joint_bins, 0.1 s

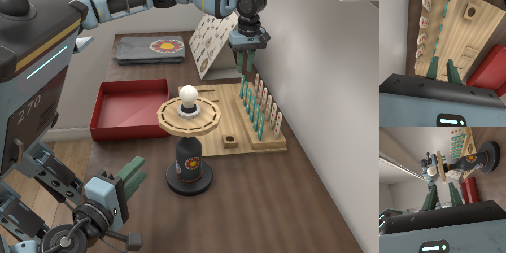R joints 76 77 -71 122 3 30 -26, 434 -175 230, 28 96 -1, 0 -1 -100, 30. L joints 129 44 -102 69 99 -89 -43, 613 364 207, 0 -1 -100, -92 -39 1, 22. Torso joints 399. Base. Camera 633 -608 695, -16 78 -61, 98 20 -1

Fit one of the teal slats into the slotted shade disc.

128 128 128 128 128 128 128 69 127 128 128 126 128 129 131 51 128 128 128 128
